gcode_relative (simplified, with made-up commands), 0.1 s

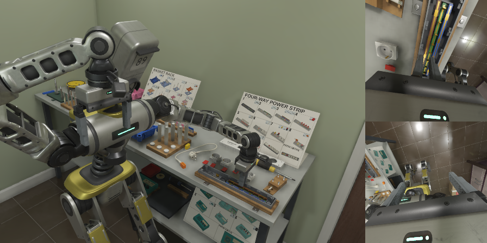R 282 -192 471, 0 0 -100, 0 -100 0, 110. L 415 374 52, 0 0 -100, 4 -100 0, 15. Base. Camera 775 -522 793, -55 70 -45, 77 64 5

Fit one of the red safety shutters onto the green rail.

T2 G91 G1 X-11.9 Y3.7 Z7.7 A-0.1 B1.2 C5.3 S25.1
